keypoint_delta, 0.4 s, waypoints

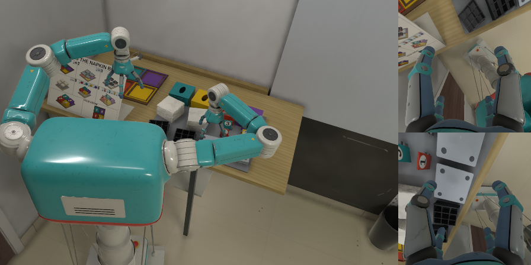R 155 1033 1065, 0 100 -1, -68 -1 -73, 125, tips 0 -69 123, 69 0 123, 0 69 123, -69 0 123. L -235 851 1114, 0 100 0, 100 0 0, 126, tips 0 73 123, 73 0 123, 0 -73 123, -73 0 123. Base. Camera 2023, 7 70 71, 100 -9 0

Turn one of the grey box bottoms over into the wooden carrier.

R509566538458499532541500469t500500500i501500500m500501500r499500500 L500500500
